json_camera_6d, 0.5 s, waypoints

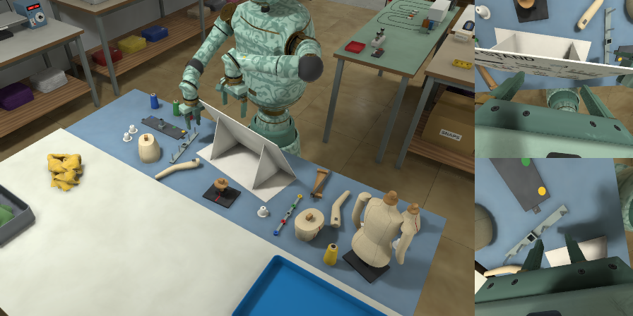R -206 -157 1754, 0 75 66, 77 -43 48, 43. L -14 -203 1515, 0 75 66, -63 -51 59, 110. Base. Camera 1135, 0 -75 -66
{"right": {"position": [-0.206, -0.157, 1.754], "rotation": [-0.639, -0.507, 0.578, 0.769, -0.426, 0.477], "gripper": 0.043}, "left": {"position": [-0.014, -0.203, 1.515], "rotation": [-0.778, 0.415, -0.472, -0.628, -0.512, 0.586], "gripper": 0.110}, "base": [0.000, 0.000, 0.000]}

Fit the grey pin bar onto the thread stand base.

{"right": {"position": [-0.245, -0.119, 1.720], "rotation": [-0.872, -0.319, 0.371, 0.490, -0.575, 0.655], "gripper": 0.043}, "left": {"position": [-0.014, -0.203, 1.515], "rotation": [-0.778, 0.414, -0.472, -0.628, -0.513, 0.585], "gripper": 0.110}, "base": [0.000, 0.000, 0.000]}
